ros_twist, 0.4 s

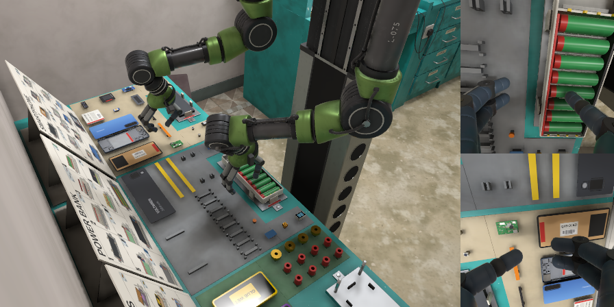R 322 -314 891, 14 -1 -99, 99 1 14, 33, tips 0 -26 130, 12 24 131, -12 24 131. L 210 -7 849, -5 0 -100, -100 1 5, 72, tips 0 46 145, 12 -44 147, -12 -44 147. Base. Camera 695 623 1670, -42 -61 -67, -83 56 2

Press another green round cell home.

right_twist: {linear: {x: 0.001, y: -0.001, z: -0.001}, angular: {x: 0.00, y: 0.00, z: 0.00}}
right_gripper: {position: 0.033}
right_thumb: {thumb_x: 0.000, thumb_y: 0.000, thumb_z: 0.000}
right_index: {index_x: 0.000, index_y: 0.000, index_z: 0.000}
right_middle: {middle_x: 0.000, middle_y: 0.000, middle_z: 0.000}
left_twist: {linear: {x: 0.002, y: 0.028, z: 0.037}, angular: {x: 0.00, y: 0.00, z: 0.00}}
left_gripper: {position: 0.072}
left_thumb: {thumb_x: 0.000, thumb_y: 0.000, thumb_z: 0.000}
left_index: {index_x: 0.000, index_y: 0.000, index_z: 0.000}
left_middle: {middle_x: 0.000, middle_y: 0.000, middle_z: 0.000}
cmd_vel: {linear: {x: 0.000, y: 0.000}, angular: {z: 0.000}}
